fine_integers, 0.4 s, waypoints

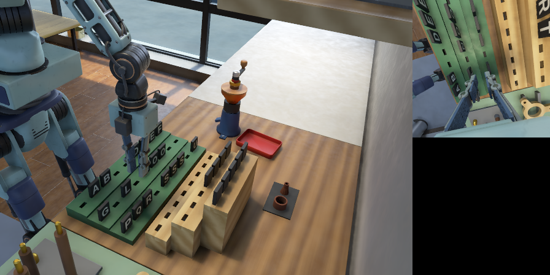R 473 -79 141, 0 1 -100, 100 -1 0, 22. Base. Camera 868 -622 714, -30 76 -58, 91 42 7
47258,-7937,14104,-22278,-22112,-131,2181,0,0,0

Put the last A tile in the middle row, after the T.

36410,-12568,10365,-22224,-22069,-10,2183,-3,4,0
